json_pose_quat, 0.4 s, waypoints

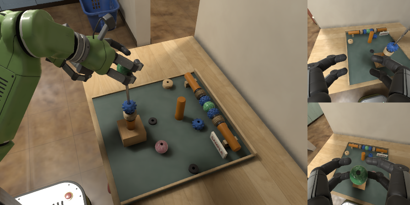R 517 6 323, 74 20 -64, 26 -97 0, 30, tips 18 -23 131, 18 23 131, -18 25 131, -18 -26 131. L 433 162 219, 78 -15 -61, -19 -98 0, 53, tips 18 34 134, 18 -35 134, -18 -34 134, -18 34 134. Base. Camera 402 -460 731, 23 61 -76, 94 -35 1
{"right": {"position": [0.517, 0.006, 0.323], "rotation": [0.056, -0.899, -0.117, -0.419], "gripper": 0.030, "thumb": [0.018, -0.023, 0.131], "index": [0.018, 0.023, 0.131], "middle": [-0.018, 0.025, 0.131], "ring": [-0.018, -0.026, 0.131]}, "left": {"position": [0.433, 0.162, 0.219], "rotation": [0.042, 0.892, -0.088, 0.442], "gripper": 0.053, "thumb": [0.018, 0.034, 0.134], "index": [0.018, -0.035, 0.134], "middle": [-0.018, -0.034, 0.134], "ring": [-0.018, 0.034, 0.134]}, "base": [0.000, 0.000, 0.000]}

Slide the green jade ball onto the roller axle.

{"right": {"position": [0.517, 0.006, 0.282], "middle": [-0.018, 0.004, 0.121], "ring": [-0.018, -0.006, 0.122]}, "left": {"index": [0.018, -0.035, 0.133], "middle": [-0.018, -0.035, 0.134], "ring": [-0.018, 0.034, 0.133]}}
